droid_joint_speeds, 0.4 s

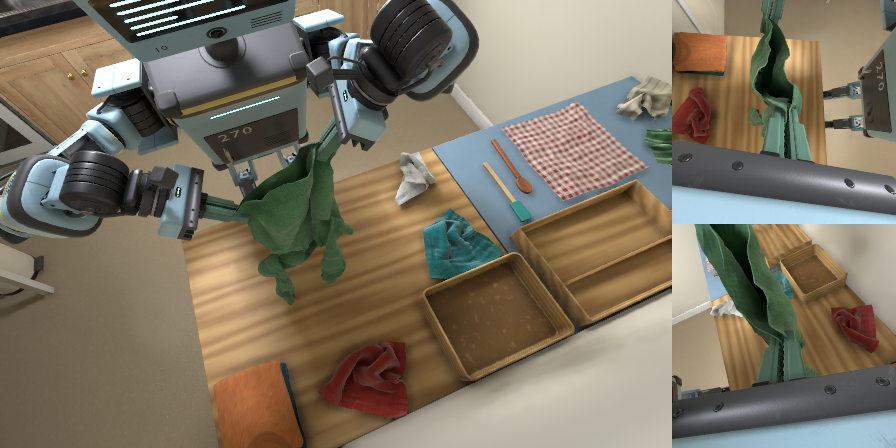R joints 122 46 -69 108 113 -61 -9, 486 -71 1230, 22 77 -59, 96 -27 1, 3. L joints 132 27 -62 74 125 -104 -36, 476 92 1308, -13 -55 -83, -98 22 1, 3. Torso joints 436. Base. Camera 814 3 1704, -45 13 -88, 37 93 -5

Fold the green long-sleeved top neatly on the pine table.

[0.23, -0.24, 0.00, -0.43, 0.22, -0.70, -0.33, 0.95, -0.04, 0.09, -0.07, 0.22, -0.13, 0.13, 0.26, 0.95, 0.000, 0.000, 0.000, 0.000]
